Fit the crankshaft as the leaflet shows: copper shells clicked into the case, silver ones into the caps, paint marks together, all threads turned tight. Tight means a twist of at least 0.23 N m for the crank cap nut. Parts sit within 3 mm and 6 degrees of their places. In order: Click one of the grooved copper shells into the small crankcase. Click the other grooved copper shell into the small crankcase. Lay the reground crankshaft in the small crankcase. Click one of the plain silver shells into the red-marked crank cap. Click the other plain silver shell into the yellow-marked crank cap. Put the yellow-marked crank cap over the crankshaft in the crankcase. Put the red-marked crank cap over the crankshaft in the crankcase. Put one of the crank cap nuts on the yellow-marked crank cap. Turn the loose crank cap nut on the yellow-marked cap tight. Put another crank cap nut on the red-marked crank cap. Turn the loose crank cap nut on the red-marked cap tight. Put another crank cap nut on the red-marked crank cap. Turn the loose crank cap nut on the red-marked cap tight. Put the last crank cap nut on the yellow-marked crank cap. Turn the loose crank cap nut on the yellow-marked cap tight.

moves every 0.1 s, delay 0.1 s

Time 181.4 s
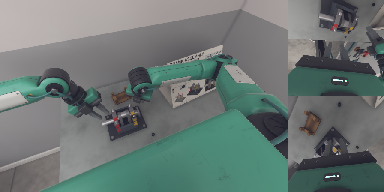C554 R496627336495596527597511480025e588582348 L462615305540591496583465544028e358558264 E478554

R524483550522471499500e553479480 L555539494502503512500
R524484549522471499500e556485473 L554540495502503512500
R522485546520473499500e552485471 L553541495503504511500
R520486541519475499500e545484471 L552541495503504511500
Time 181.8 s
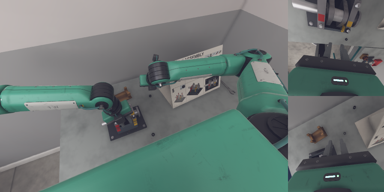C554 R506620357480584550597509524025e610573340 L485632303524597497589479540028e381563289 E478554

R514489531515481500500 L550542494502503511500
R509492521510487500500 L548542494502503511500
R504496510505493500500 L540539495502503509500
L530534496502502507500
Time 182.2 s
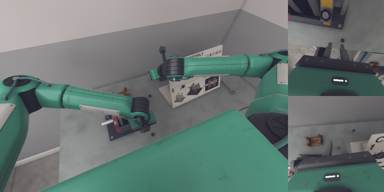C554 R512616371464573559586501551025e624568331 L505649302508600498594493534028e411572303 E478554

R498499498 L516524498501501504500
L507514498
L501506499
L500501498501500500500
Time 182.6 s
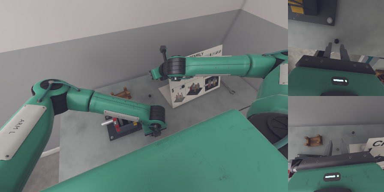C554 R512616372463572559585500553025e624567330 L514661301500600500595500532028e425579305 E478554

L500499499
hold
hold
hold
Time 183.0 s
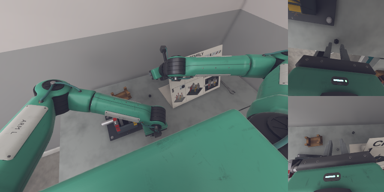C554 R512616372463572559585500553025e625567330 L514661301500600500595500532028e426579305 E478554

hold
hold
R499499498 L498499498
R498499498
L498499499
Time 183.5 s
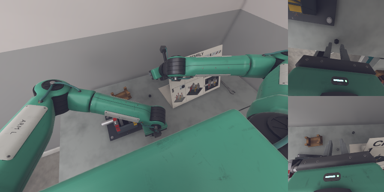C554 R512616372463572559585500553025e624567330 L514661301500600500595500532028e425579305 E478554

hold
hold
hold
L500505500500499500500
L500511501
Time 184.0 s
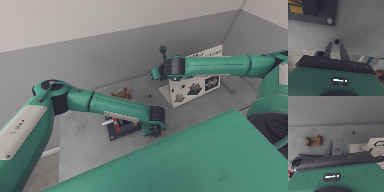C554 R512616372463572559585500553025e624568330 L514661301500600500595500532028e425579305 E478554

L499514501499499500500
L499514501500499500500e504505499
L499511500
L500507499
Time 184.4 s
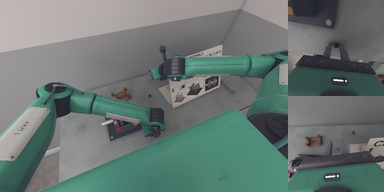C554 R512616372463572559585500553025e624568330 L514667302500600500594500534028e426582304 E478554

L499504498
hold
R499499499
hold
L499502498500500500472
L500500498
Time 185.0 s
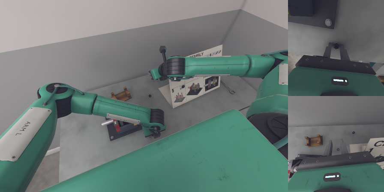C554 R512616372463572559585500553025e624568330 L514668302500600500594500534028e426582304 E478554

L500499498
hold
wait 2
L499495499
L498489499500498500500
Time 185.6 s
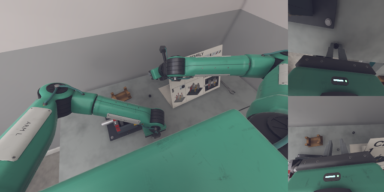C554 R512616372463572559585500553025e624568330 L514668302500600500594500534016e427582304 E478554

L496476500500494500500
L492464500500490500500
L485452501500484500500
L478446501500479500500
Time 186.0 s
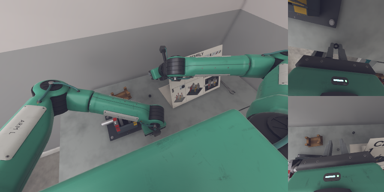C554 R511616372463572559585500553025e624568330 L512659302500600500591500541016e423578305 E478554

L469445503500476500500
L461449504500476500500e458471492
L452457506499476500500e452473486
L446465507499475501500e449477481
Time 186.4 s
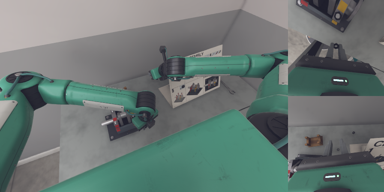C554 R512616372463572559585500553025e624568330 L501638304500600500574500568016e409567303 E478554

L441477507500475501500e444486474
L440488506500476500500e446491469
L446501505500479500500
L456510504500483501500
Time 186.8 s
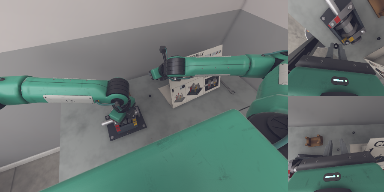C554 R512616372463572559585500553025e624568330 L478627307500600500545500589016e386560293 E478554

L473513502500489501500
L487509501500494500500
L496505500
hold
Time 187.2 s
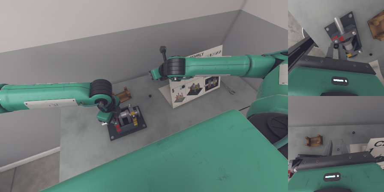C554 R512616372463572559585500553025e625568330 L465632309500600500529500596016e377562285 E478554

hold
hold
hold
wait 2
L500503498
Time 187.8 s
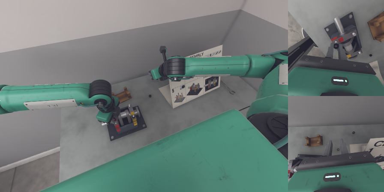C554 R512616372463572559585500553025e625568330 L465632309500600500529500596016e376562285 E478554

L501507498
L501510499
L501510500
L501508499
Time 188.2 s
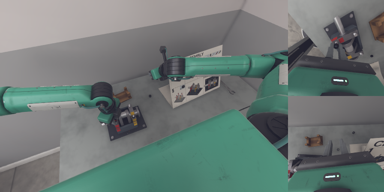C554 R512616372463572559585500553025e625568330 L465635309500600500529500596016e377564285 E478554

L500507499
L499506499
L499506499501500500500
L499505498
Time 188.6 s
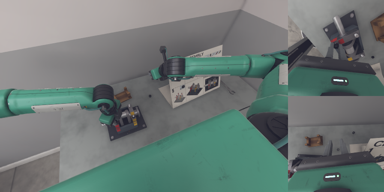C554 R512616372463572559585500553025e625568330 L466639309500600500529500596016e377566285 E478554

L500503498
hold
hold
L499501499500523500500
L499501499500546500500e503488504
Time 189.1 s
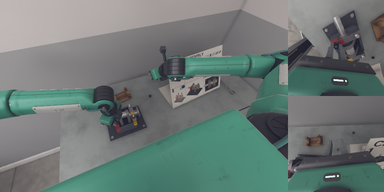C554 R512616372463572559585500553025e625568330 L466639309500600500531500595016e378567285 E478554

L499501499500557501500
L500501499500558501500
L500501499500559500500e503487504
L500501499500559500500
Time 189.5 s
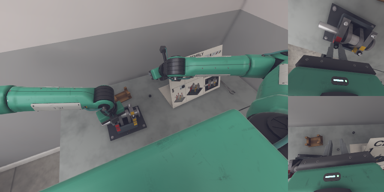C554 R512616372463572559585500553025e625568330 L466639309500600500590500544016e378562287 E478554

L500501499500559500500
L501501499500558500500
L501501499500559500500e504488504
L501501499500559500500
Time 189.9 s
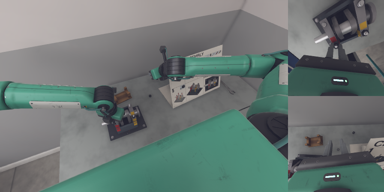C554 R512616372463572559585500553025e625568330 L465639309500600500593500464016e380557288 E478554

L502501499500559500500
L502501499500559500500
L502501499500559500500e505488504
L502501498500559500500
